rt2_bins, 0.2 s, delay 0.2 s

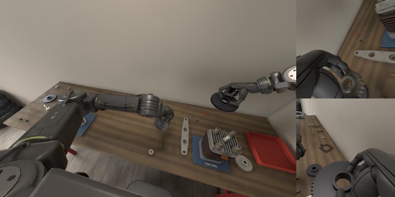R 508 -237 1090, -35 38 -86, 74 67 0, 20, tips 14 17 92, 15 60 92, 5 38 52, -8 35 47, -18 35 43. L 418 -1 978, 0 0 -100, -80 60 0, 39, tips 12 -11 104, 21 -63 105, 5 -63 105, -9 -36 47, -18 -35 43. Base. Camera 133 17 1424, 67 16 -72, 23 -97 0

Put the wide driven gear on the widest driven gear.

0 126 154 103 127 128 139 239 128 128 128 128 128 128 128 128 128 128 128 128 128 128 128 128 128 128 128 128 128 177 128 128 128 128 128 128 128 128 128 128 128 128 128 128 128 128 128 128
